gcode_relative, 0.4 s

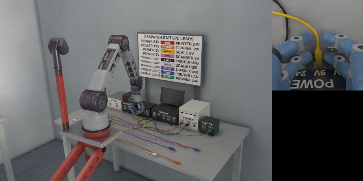R 777 35 849, -3 0 -100, 12 99 0, 16, tips 19 -17 147, 18 15 147, -18 17 147, -18 -17 147. Base. Camera -838 -1025 1661, 79 52 -31, 54 -84 -4

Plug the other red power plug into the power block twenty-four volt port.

G91 G1 X-15.1 Y2.6 Z23.9 A0.0 B0.0 C1.2 S33.2
M100 (thumb) 0.0 -8.9 0.0
M100 (index) 0.0 9.3 -0.2
M100 (middle) 0.0 8.5 -0.1
M100 (ring) 0.0 -8.2 -0.2
